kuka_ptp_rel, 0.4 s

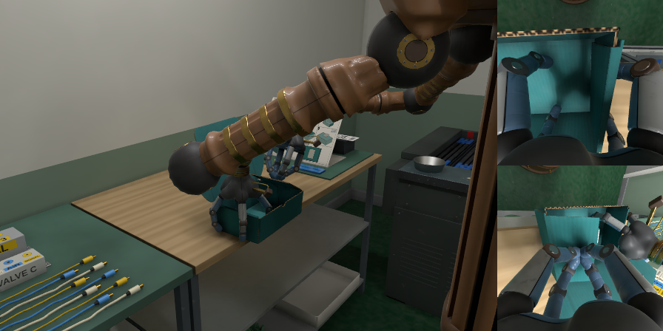R joints 64 61 -97 105 88 -70 -10, 613 -158 137, -3 57 -82, 67 62 41, 2, tips 0 -11 176, 11 0 176, 0 10 176, -10 0 176. L joints 31 59 -99 94 58 -85 23, 619 37 22, 0 2 -100, -71 71 1, 126, tips 0 69 179, 79 0 179, 0 -77 179, -68 0 179. Torso joints 463. Base. Camera -146 939 642, 59 -73 -33, -78 -62 -1

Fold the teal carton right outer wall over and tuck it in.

R: PTP_REL {A1 -5.28, A2 4.89, A3 -1.74, A4 2.84, A5 -7.20, A6 -2.57, A7 10.70}
R: GRIP(3.2)
R: SET_thumb({thumb_x 0.0, thumb_y -13.0, thumb_z 8.6})
R: SET_index({index_x 17.9, index_y -0.1, index_z 13.4})
R: SET_middle({middle_x -0.7, middle_y 18.5, middle_z 12.6})
R: SET_ring({ring_x -18.3, ring_y 0.0, ring_z 13.3})
L: PTP_REL {A1 -0.04, A2 -0.02, A3 -0.02, A4 0.02, A5 -0.05, A6 -0.02, A7 0.07}
L: GRIP(129.4)
L: SET_middle({middle_x 0.1, middle_y -0.5, middle_z -1.1})
